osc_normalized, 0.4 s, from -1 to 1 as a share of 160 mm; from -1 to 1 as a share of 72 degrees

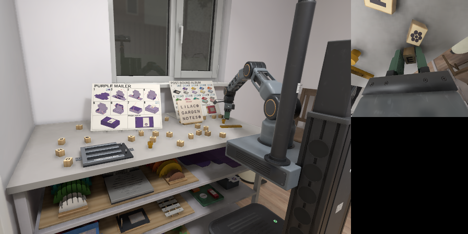R 595 -204 764, 0 1 -100, 72 -69 -1, 30. Base. Camera -448 830 1119, 84 -47 -26, -48 -88 3

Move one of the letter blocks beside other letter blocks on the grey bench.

[0.001, -0.002, 0.027, 0.000, 0.000, 0.000, 0.64, 0.000, 0.000, 0.000]
